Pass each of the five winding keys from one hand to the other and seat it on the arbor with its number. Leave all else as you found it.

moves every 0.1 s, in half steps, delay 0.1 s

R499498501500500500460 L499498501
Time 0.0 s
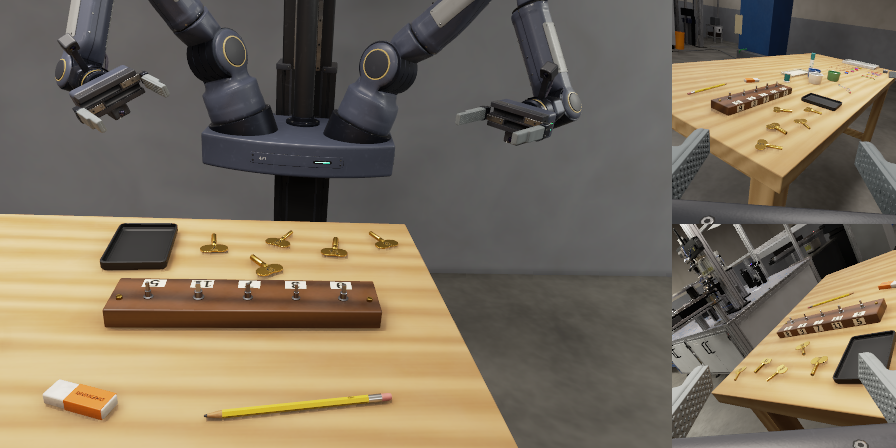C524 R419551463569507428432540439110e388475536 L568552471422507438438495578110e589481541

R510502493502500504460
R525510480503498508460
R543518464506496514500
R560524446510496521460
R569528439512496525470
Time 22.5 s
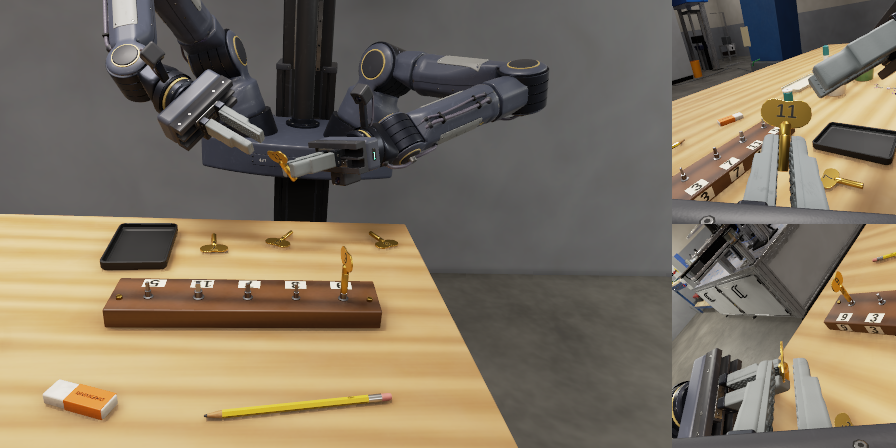C524 R475551424584528454447555436013e406485509 L486560423426506433436523573008e592537505

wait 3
L499498501
hold
hold
R517504494
R532508487
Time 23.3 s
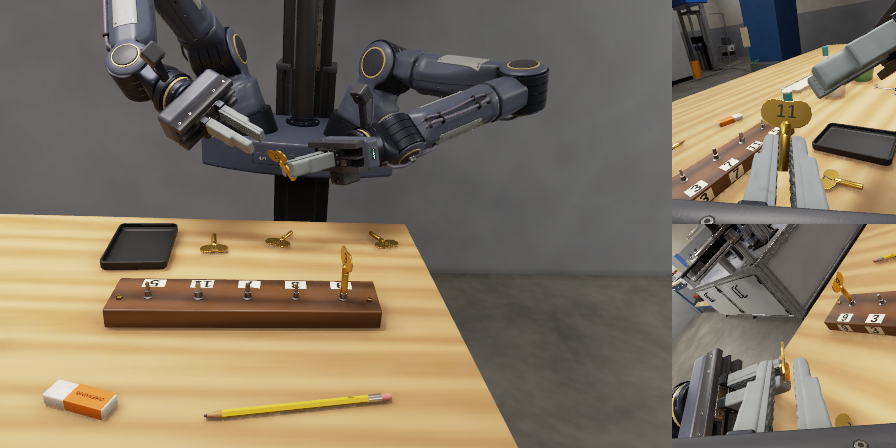C524 R475551424584528454447555436013e406484509 L486560423426506433436523573008e592538505

R538510484500498500500
R532508487
R520504494
R506500500
hold
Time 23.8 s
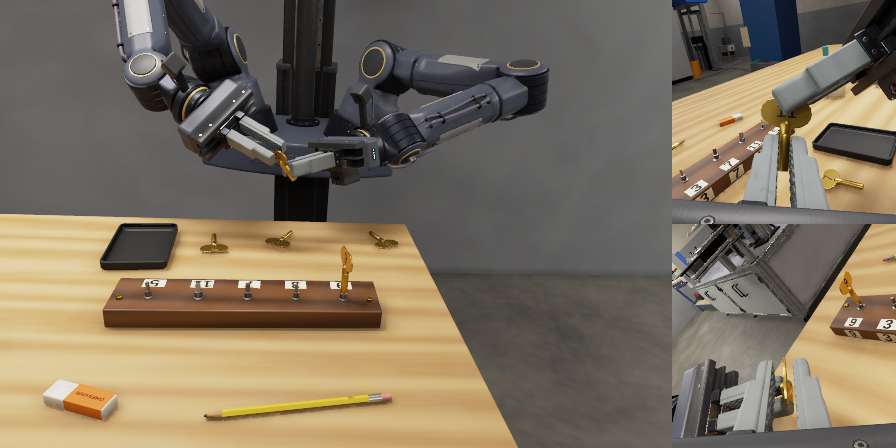C524 R483554420585529455447555436013e410488504 L486560423426506433436523573008e592538505

hold
R499498501500500500486
hold
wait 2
L497498503499500499511
hold
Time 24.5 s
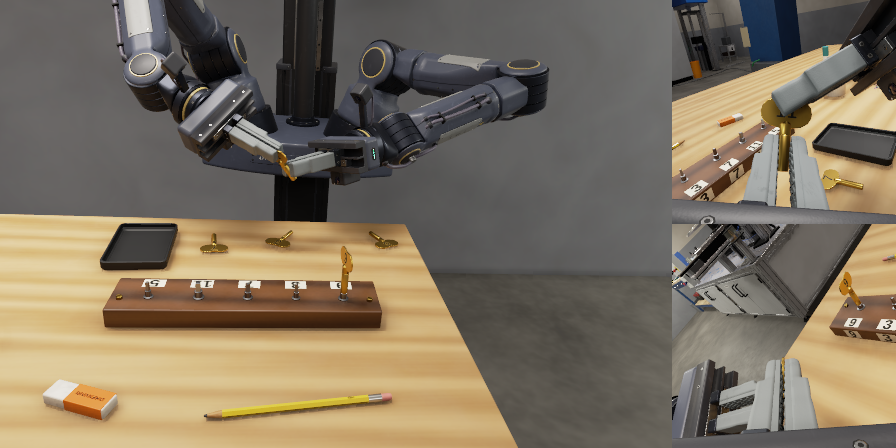C524 R483554420585529455447555436001e410488504 L486560423426506433436523573008e592538505

hold
hold
R499498499 L502498504
R488500486500504503500 L517498517
R478504474500508506500 L529496528503502503500
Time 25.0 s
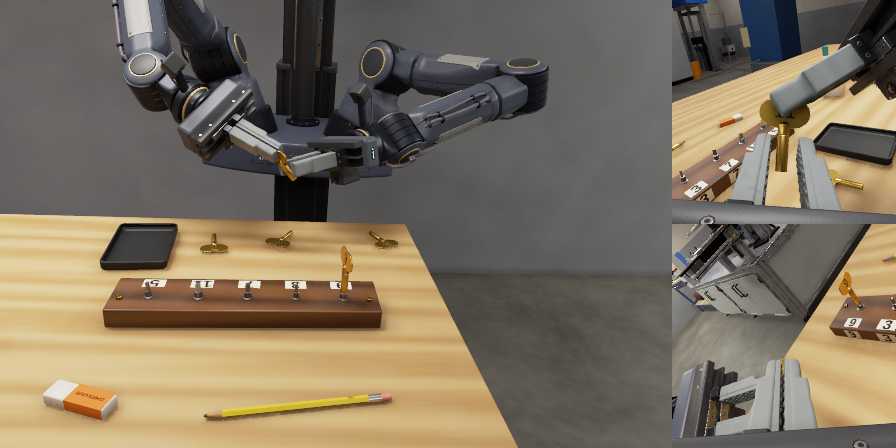C524 R483554420585529455447555436001e410488504 L486560424426506433436523573019e592537505

R479506464499514513500 L526496522512506508500
R482508455499520521500 L514500511520510514500
R485506452499524524500 L506500497524514515500
R482506449498526523500 L497500489526514516500
R482508449498526523500 L493500487527514518500
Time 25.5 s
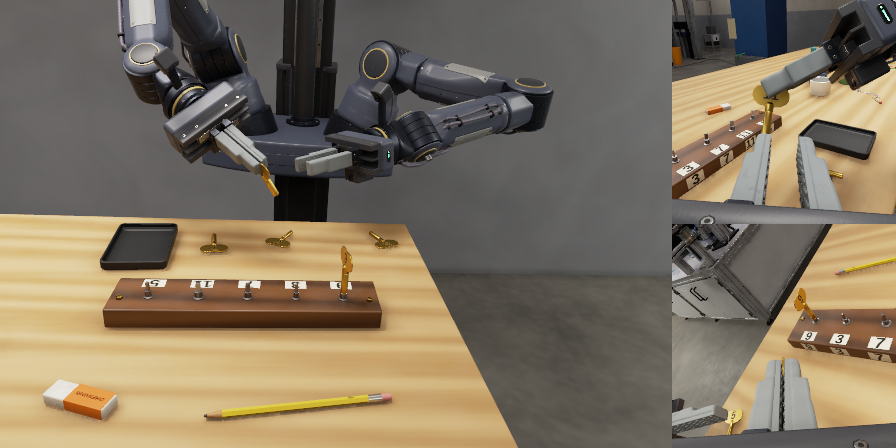C524 R478556409573540444431547444001e415487503 L491560427421509439440508579019e598549512

R482508449498526526500 L490500487529514519500
R482506452498526526500 L491498489526514516500
R482506452499526524500 L493498490523512514500
R482508452499526524500 L496498493517510511500e480522486
R482508452498526526500 L497498494512506508500e486520492
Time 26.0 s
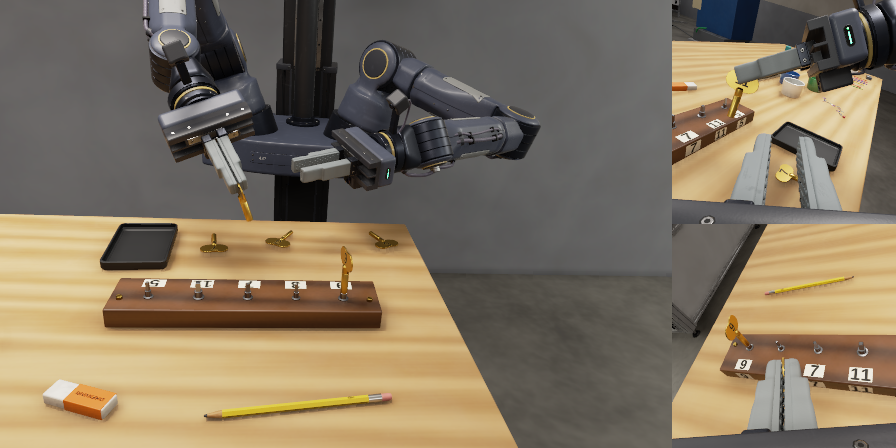C524 R473558395546553429411528463001e428486502 L489560423413510452451479585019e593561509

R481508451496526524500
R481508451498524523500 L499498501
R478516448498522520500 L499498501500500500500
R480522448498520517500
R482526458497516514500
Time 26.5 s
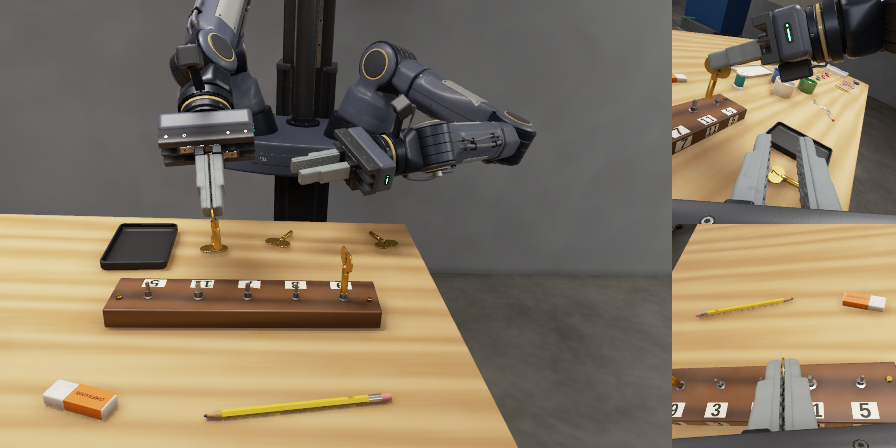C524 R468561381518558421402508483001e457495500 L489560422411509455455472585019e591564508

R488520472499510510500
R491512486
hold
hold
hold
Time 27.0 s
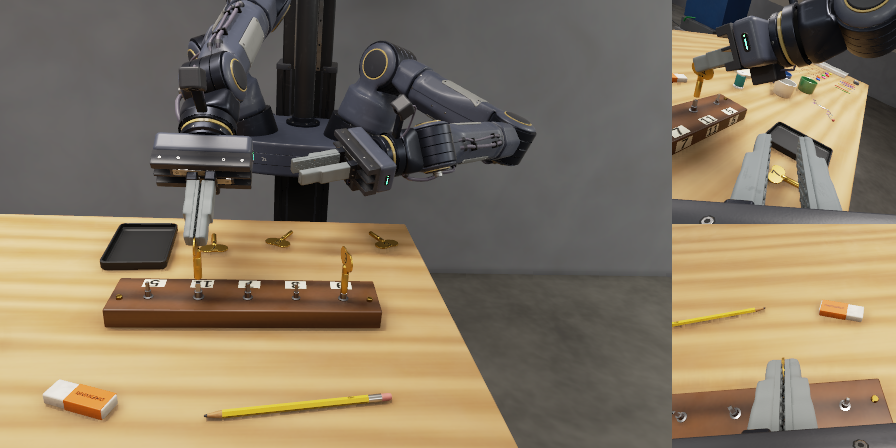C524 R465566374507559419400500491001e466507496 L489560422411509455455472585019e591564508

hold
hold
hold
R494498503 L496500502
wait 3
R500500503
R501502501
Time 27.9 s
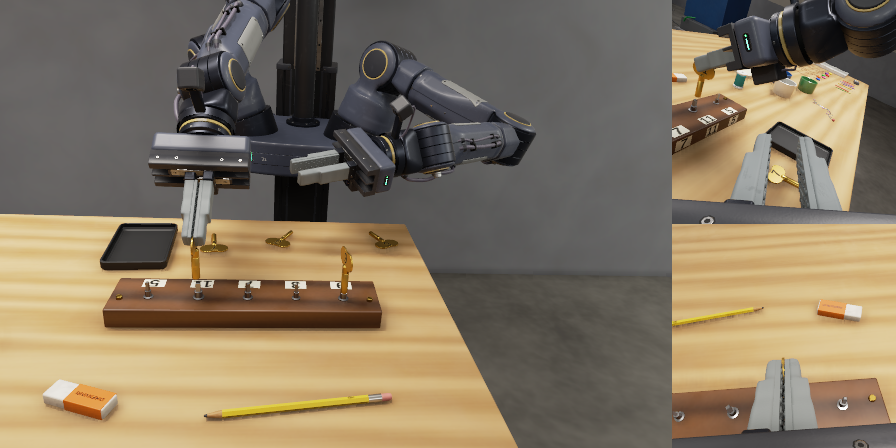C524 R465566374507559419400500491001e465507496 L488560422411509455455472585019e591564508

R501502501500502500500
R500502503
R499504504500502500500
R497504503
R499504501500496500500
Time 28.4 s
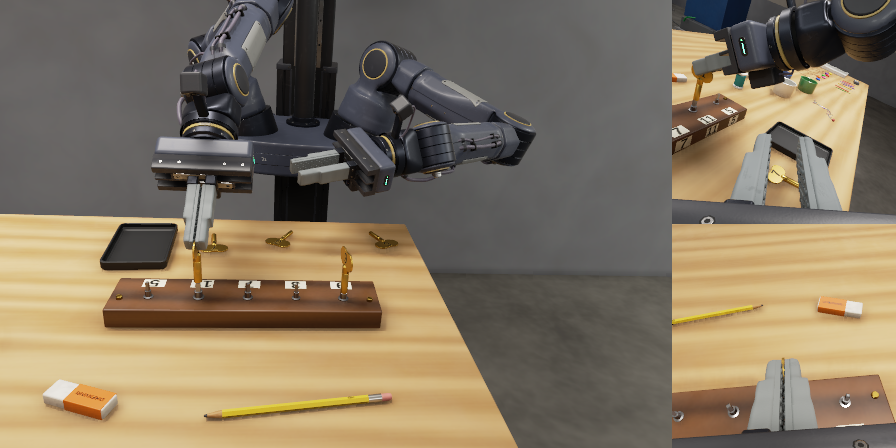C524 R465567374506559419400500493001e467508496 L489560422411509455455472585019e591564508

R499504501500494500500
R497504503
R497504503500500500500
R497500503500502500500
hold
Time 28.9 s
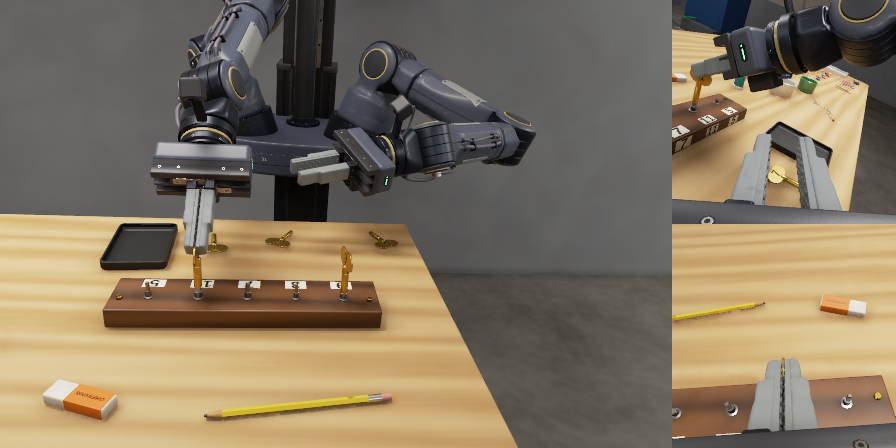C524 R465569374507559419400500491001e465508495 L489560422411509455455472585019e591564508

R499498504
hold
hold
R497504503
R497508503
R497510503
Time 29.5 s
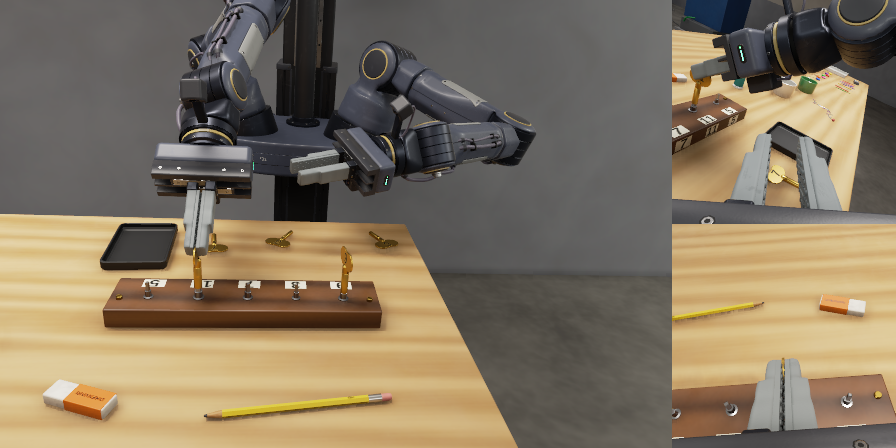C524 R465569374507559419400500491001e465508495 L488560422411509455455472585019e591564508

R497508503 L499498501
R497504503
hold
hold
R497504503500500500513
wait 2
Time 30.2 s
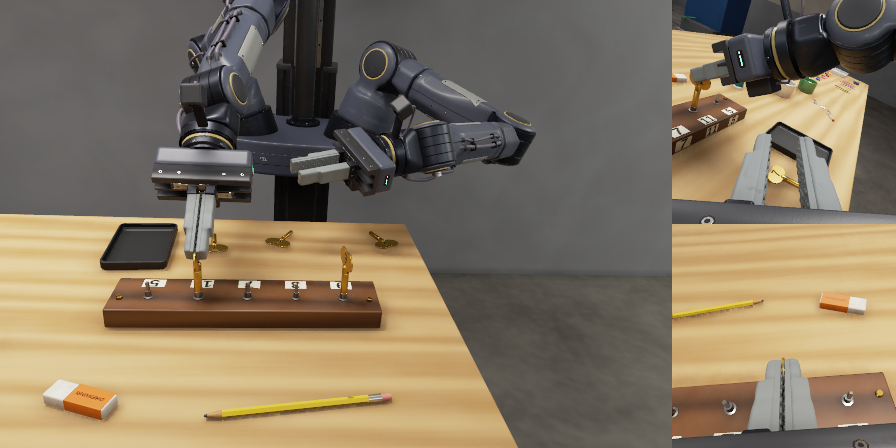C524 R465570374507558419400500491001e465509495 L489560422411509455455472585019e591564508

hold
hold
R500496503
R499488513
R495478528
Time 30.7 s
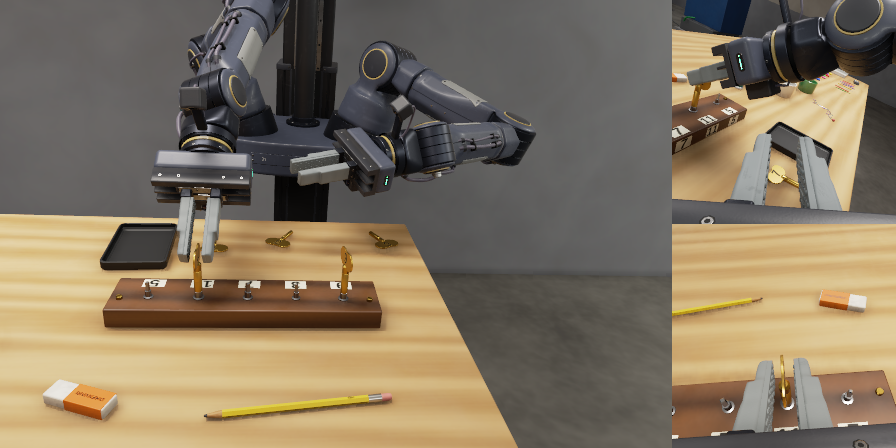C524 R465571374507559419400500491014e465509495 L488560422411509455455472585019e591564508

R493474551503500500536
R490482574510498501500
R488498591517494502500
R485518599521492504500
R485530602526492505500
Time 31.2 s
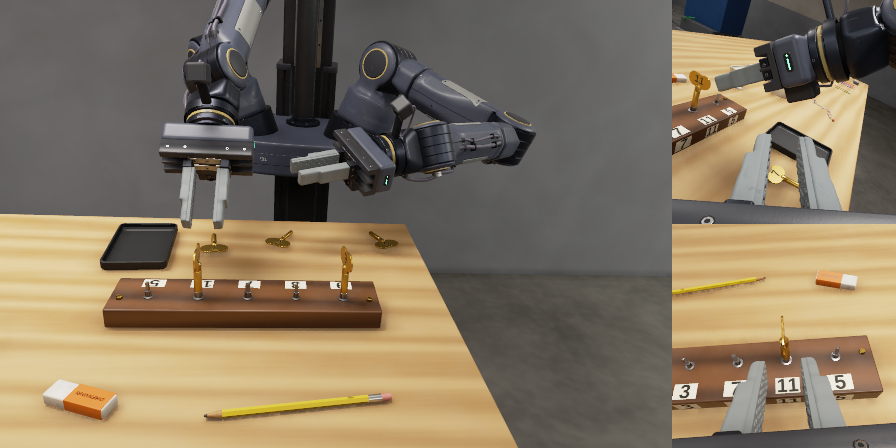C524 R464567389508564423401500489032e463493504 L489560422411509455455472585019e591564508

R484534604528492505500
R487542592528492505500
R489556567527492504500
R492560540524492504500
R496548516517494502500
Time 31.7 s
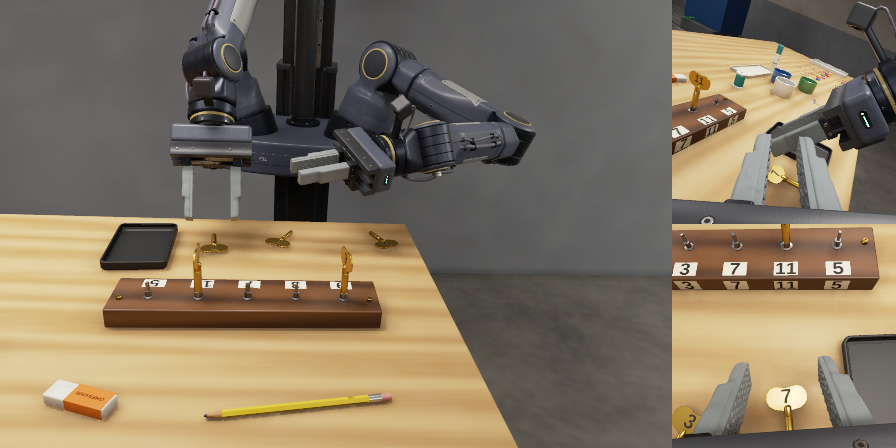C524 R461578413511580441402499481050e461484511 L489560422411509455455472585019e591564508

R499530504510498501500
R499512501
hold
R499498501
hold
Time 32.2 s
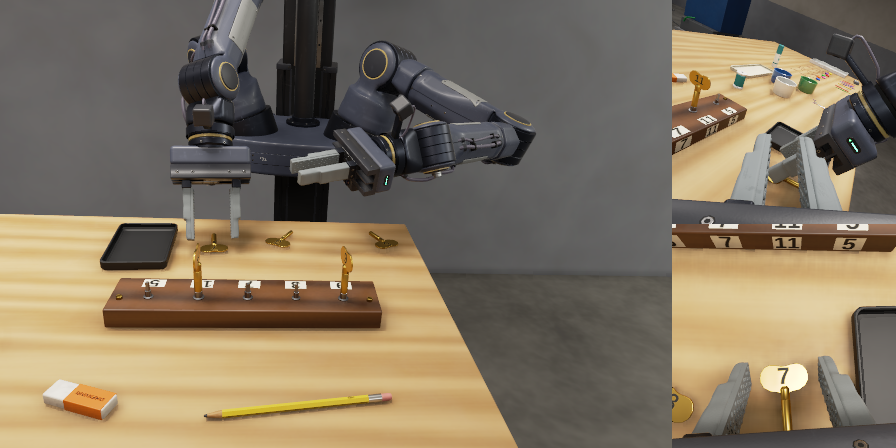C524 R461585415511585449402500479050e463488507 L489560422411509455455472585019e591564508

hold
hold
R500498500
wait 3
R499506501
R500514500
R500516500
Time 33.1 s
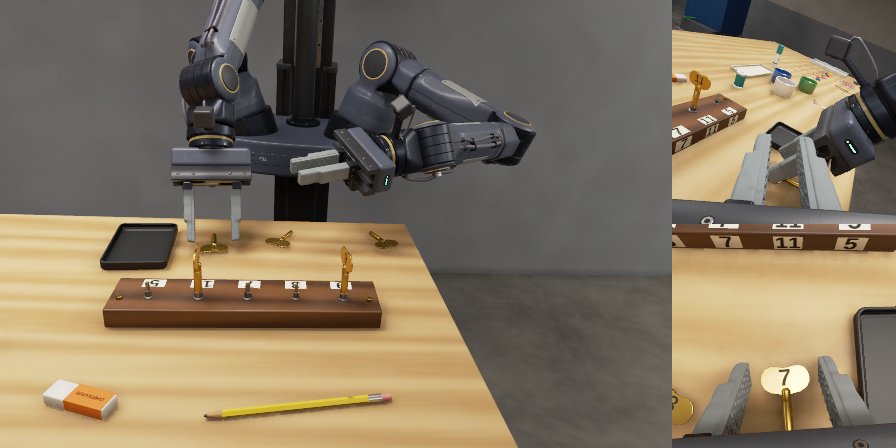C524 R461586415511585449402500479050e463488507 L489560422411509455455472585019e591564508

R499512501
R499506501
R499502501
hold
hold
R500498503499500499460
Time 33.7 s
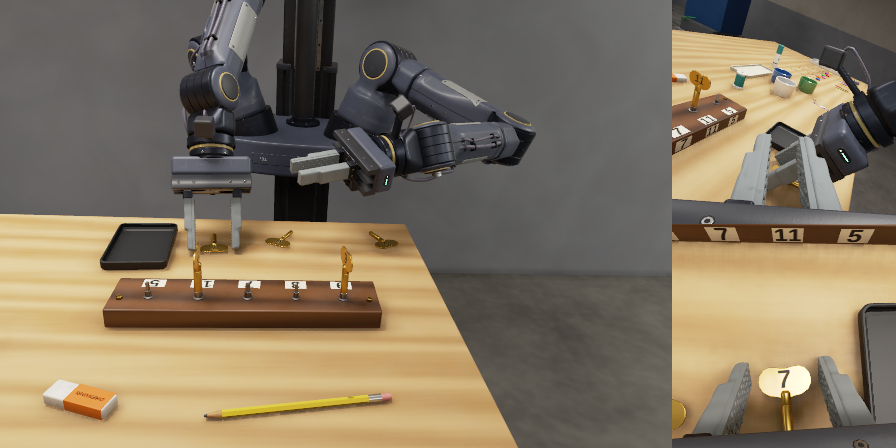C524 R461589414511585449402500479050e462490506 L489560422411509455455472585019e591564508

R500498503499500499460
R497498503500500500460
hold
R499498501500500500460
R499498501500500500490
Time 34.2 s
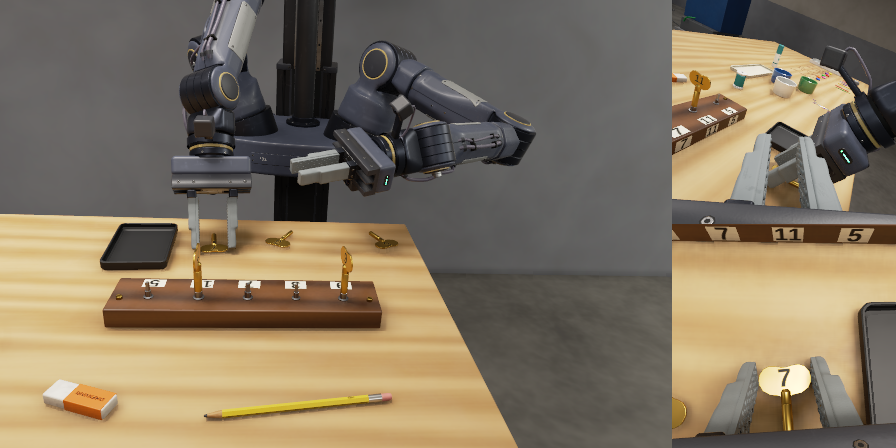C524 R461589414511585448402500479039e462490506 L489560422411509455455472585019e591564508

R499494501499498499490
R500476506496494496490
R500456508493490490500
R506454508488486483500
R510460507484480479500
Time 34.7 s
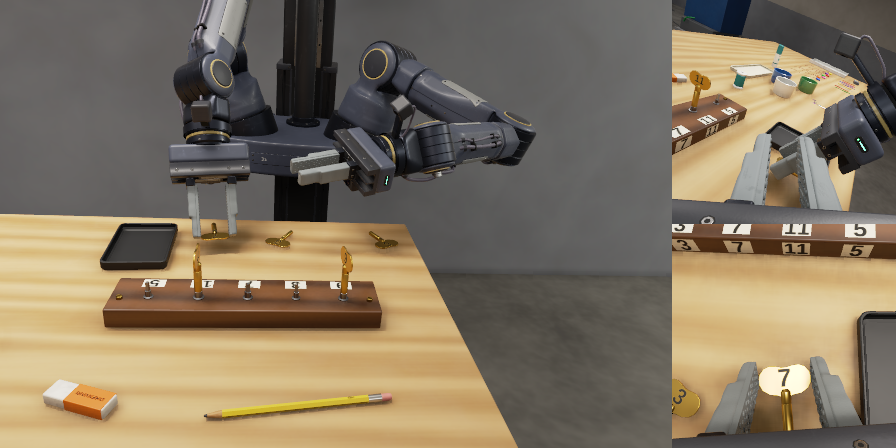C524 R462583415518582446404504473038e457485507 L489560422411509455455472585019e591564508

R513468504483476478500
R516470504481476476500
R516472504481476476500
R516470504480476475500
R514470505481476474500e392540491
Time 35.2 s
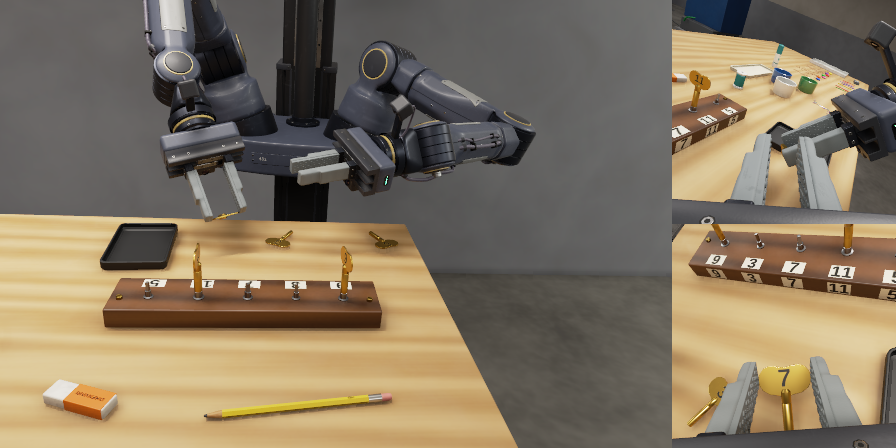C524 R466575416545566440414516452038e422482506 L489560422411509455455472585019e591564508

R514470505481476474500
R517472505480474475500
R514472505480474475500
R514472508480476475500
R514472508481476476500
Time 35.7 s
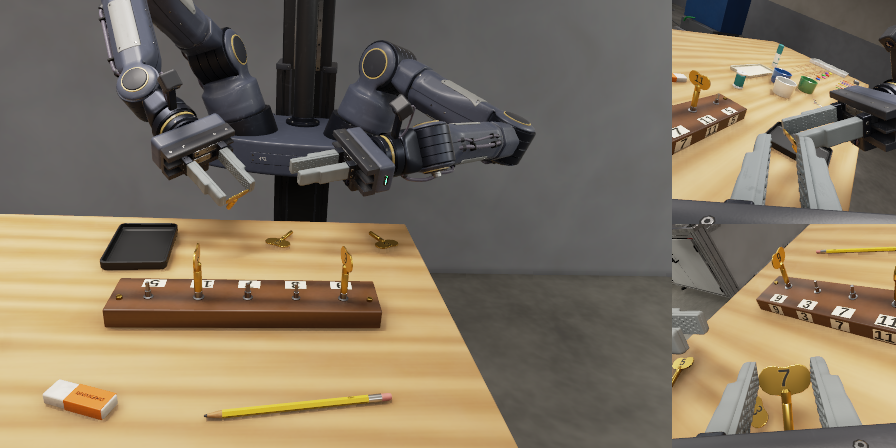C524 R470567417571542443432523431038e401492505 L488560422411509455455472585019e591564508

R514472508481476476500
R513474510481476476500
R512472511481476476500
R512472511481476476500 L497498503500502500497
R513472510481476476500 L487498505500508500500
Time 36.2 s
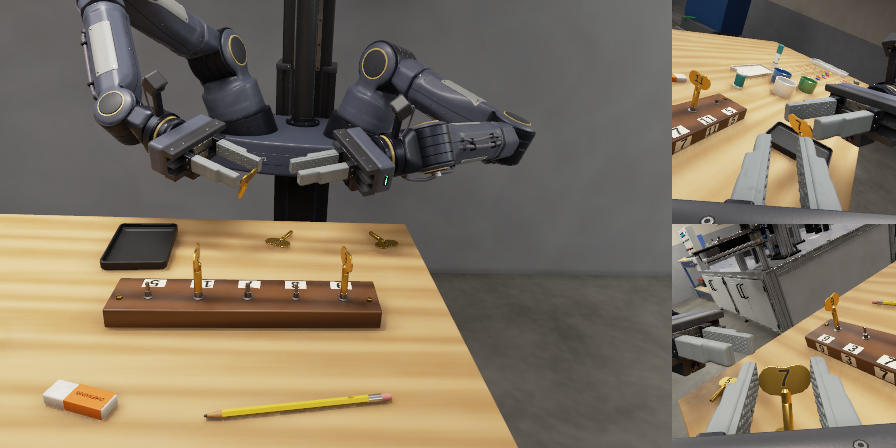C524 R473560419589515456454522414038e395502501 L488560422411509455455472585019e591564508

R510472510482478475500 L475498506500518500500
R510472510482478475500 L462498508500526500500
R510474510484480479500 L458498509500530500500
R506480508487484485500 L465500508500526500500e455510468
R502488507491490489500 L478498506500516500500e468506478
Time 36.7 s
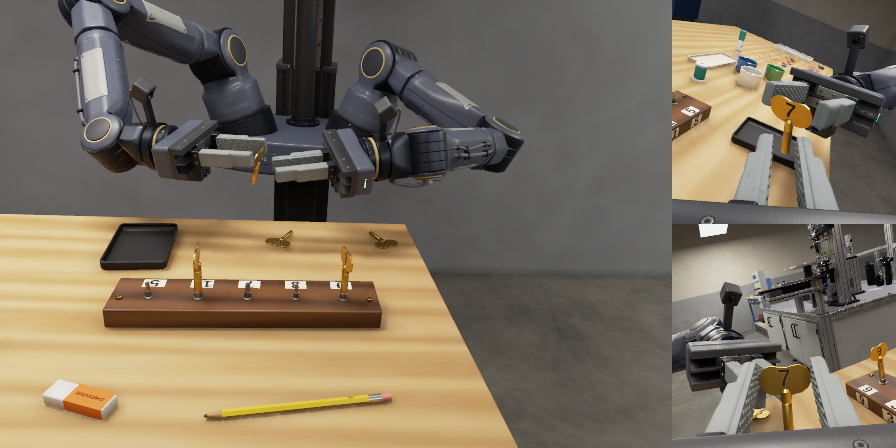C524 R476553421596490475477514404038e394514496 L480560424404509474473472592016e583566502

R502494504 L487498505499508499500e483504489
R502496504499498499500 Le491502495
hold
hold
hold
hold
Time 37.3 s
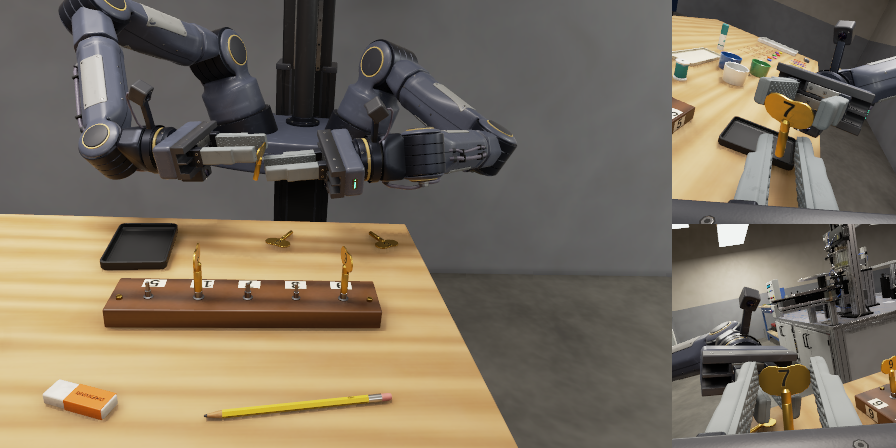C524 R477552422597486479481512403038e394517495 L478560424403509480478473594016e579567500

R501498501 L501498501
L503498503
R501498501
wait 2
L499500501498502496500
L496500499498502490500
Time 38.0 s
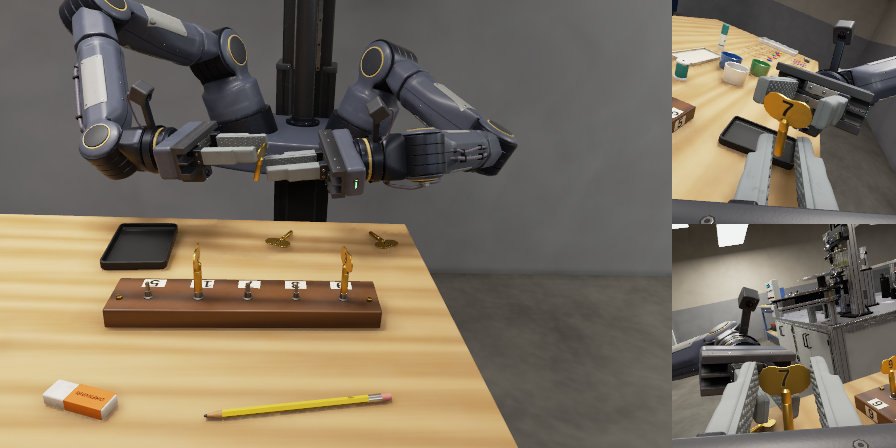C524 R477552421597486479481512403038e395517494 L478560424403510480478473594016e579567500

L490500499498502484500
L486500497497502483500
L482502496
L477504498498502496500
hold
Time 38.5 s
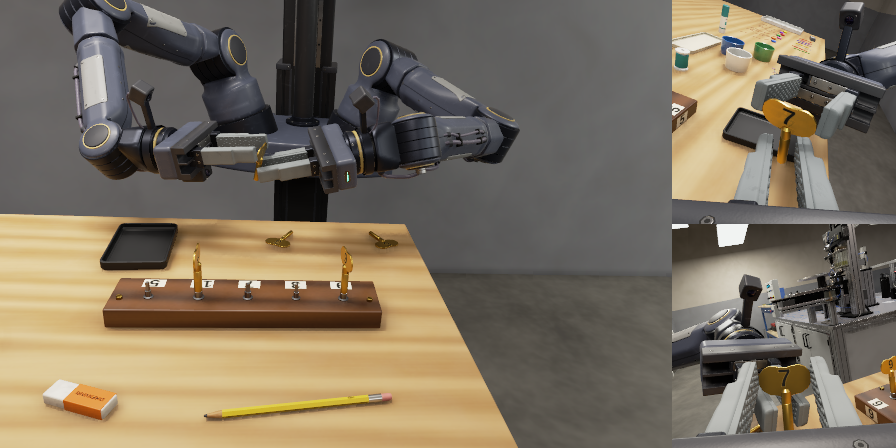C524 R477552421597486479481512403038e395517494 L474561423404519481477477595016e578560497

L496498502500500500500
hold
hold
L500498503500500500484
hold
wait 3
